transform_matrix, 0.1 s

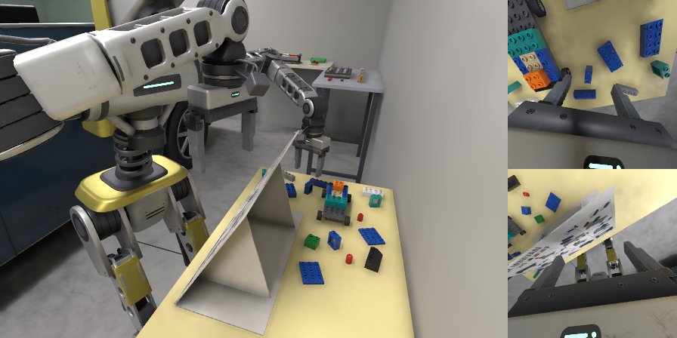R 340 -35 321, 0 0 -100, 0 -100 0, 110. L 267 428 91, 0 0 -100, -99 11 0, 73. Base. Camera 670 -374 532, -55 70 -45, 78 63 3
right matrix: 1.000 -0.001 0.000 0.340 -0.001 -1.000 0.001 -0.035 0.000 -0.001 -1.000 0.321; gripper: 0.110
left matrix: -0.107 -0.994 0.002 0.267 -0.994 0.107 0.002 0.428 -0.002 -0.002 -1.000 0.091; gripper: 0.073
base: 0.000 0.000 0.000

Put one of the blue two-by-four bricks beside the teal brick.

right matrix: 1.000 -0.001 0.000 0.340 -0.001 -1.000 0.001 -0.036 0.000 -0.001 -1.000 0.321
left matrix: -0.262 -0.965 0.003 0.259 -0.965 0.262 0.002 0.420 -0.002 -0.002 -1.000 0.083; gripper: 0.084
